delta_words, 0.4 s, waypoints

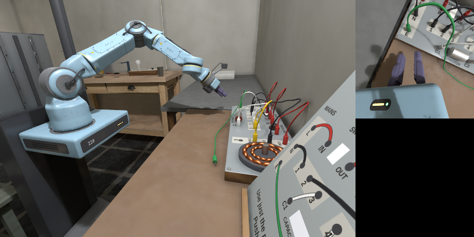R 200 194 795, 72 69 5, 26 -21 -94, 21. Base. Camera 304, -2 35 94, 100 7 0

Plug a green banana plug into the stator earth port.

R left 29 down 8 near 92 tipnear 14 ccw 13 tipleft 16 B500500500
